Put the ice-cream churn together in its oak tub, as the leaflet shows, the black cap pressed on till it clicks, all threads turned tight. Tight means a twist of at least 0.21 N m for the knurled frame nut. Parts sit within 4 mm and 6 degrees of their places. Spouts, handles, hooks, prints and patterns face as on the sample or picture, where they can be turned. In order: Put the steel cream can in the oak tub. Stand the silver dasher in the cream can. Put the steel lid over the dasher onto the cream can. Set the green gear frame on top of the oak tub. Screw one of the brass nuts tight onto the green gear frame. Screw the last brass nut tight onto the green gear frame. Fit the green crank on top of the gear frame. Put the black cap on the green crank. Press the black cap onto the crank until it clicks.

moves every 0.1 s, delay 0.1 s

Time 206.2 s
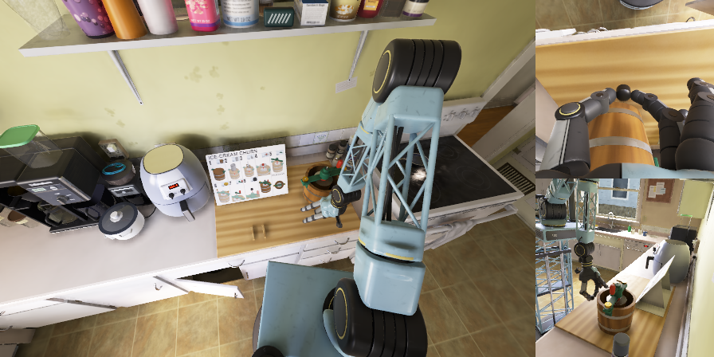C553 R573734367496599516400496494023t500474676i530607670m500520678r470610669e572551352

R500484500
R500470500
R500457501500501500500
R501447507500503500500m500494498
R501443514500505500500t500505499i500498501m500492498r500505496
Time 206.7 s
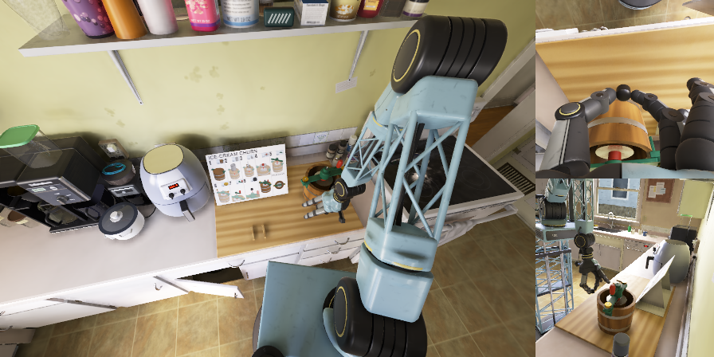C553 R573720367496599516400497495023t500474676i530607670m500520678r470609670e574540342

R502444525500509500500i500495503m500491497r500503498
R503448535500513500500t500506498i500494503m500490497r500502499
R502456546499516501500t500507498i500494503m500489496r500501499e502485476
R502463553499519501500t500508498i500494503e494494491
R502470558500521501500i500495503r500499500
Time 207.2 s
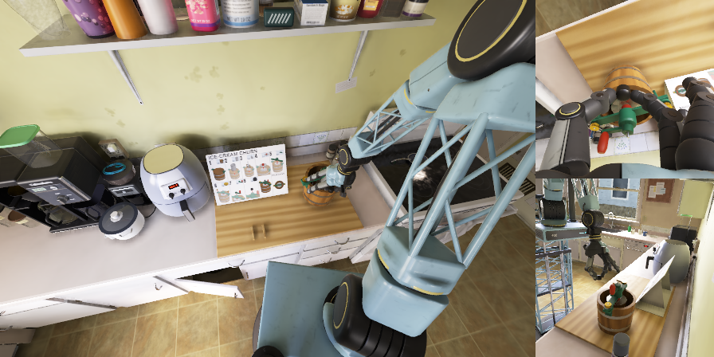C553 R574694384500599516401497516022t500474676i530600673m500519678r470609670e578523320

R504475559500521500500i500496503r500496503
R504481556500520500500i500497502r500494504
R503486550501518500500
R501496533501512500500i500498501r500500499
R501505517501506500500r500501499
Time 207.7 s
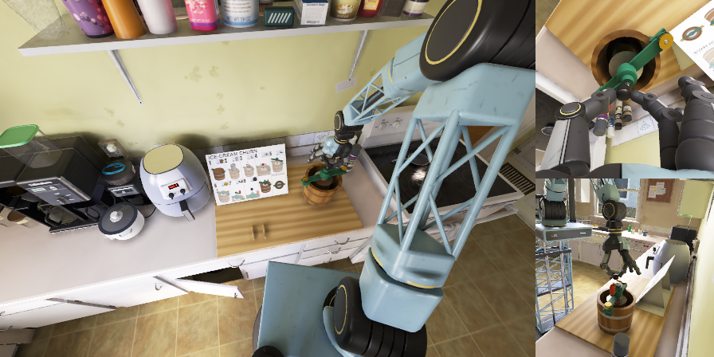C553 R576683412505599515413497550022t500474676i530596676m500519678r470603673e572526325

R501507505r500500499
R501503501t500505498m500493497r500495502
Rt500503499i500503498m500496499r500497502
Ri500507496r500499500
Ri500509495r500503498
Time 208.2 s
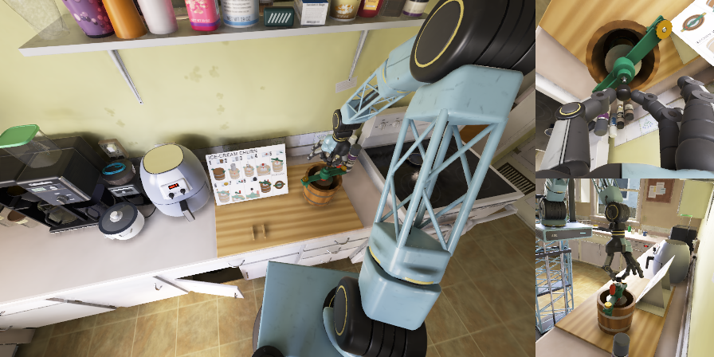C553 R576685414505599515415496552023t500474676i530596676m500520678r470601673e572528329

Ri500508496m500494498r500504497
Ri500506497
R500500500
Ri500503499r500502499
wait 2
R499502498
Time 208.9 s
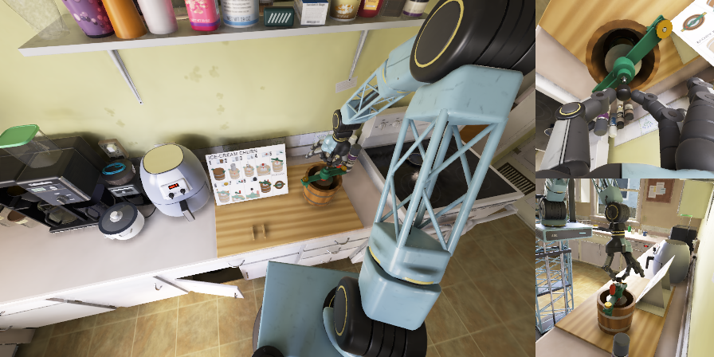C553 R576685414505599515415496552023t500474676i530607670m500520678r470606670e571528329

R497504496i500501499r500501500
R496506495
R496507496
R497508497
R499508499
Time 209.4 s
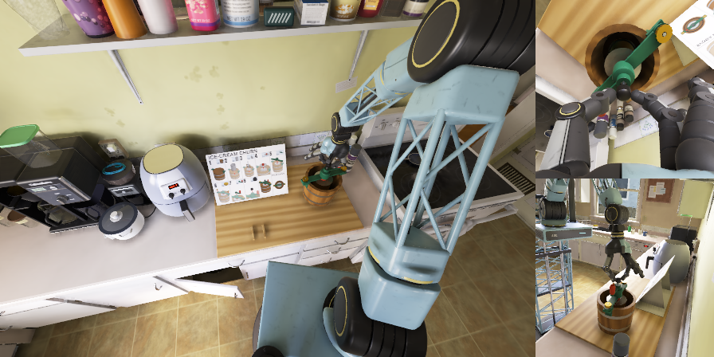C553 R575687413505599516415496552023t500474676i530608670m500520678r470608670e571529330

R500508500
R500507500
R500506500
R500504500
hold
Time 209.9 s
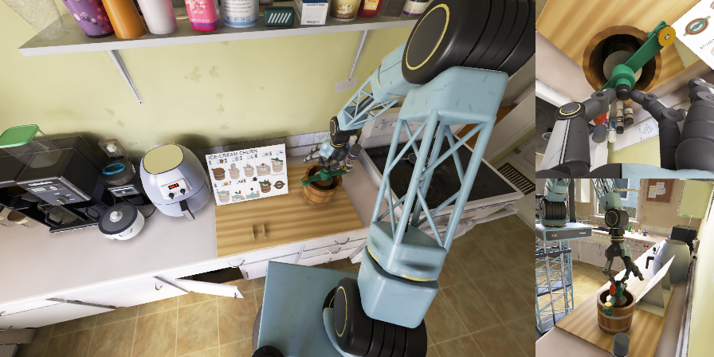C553 R574691412505599515415496552023t500474676i530608669m500520678r470608670e570531332

R500501500i500498501m500494498
Rt500504499i500496502m500492498r500498501
Rt500505498i500494503m500491497r500497502
Rt500505499i500495503m500493498r500497502
Rt500502499i500500501m500497499r500500501
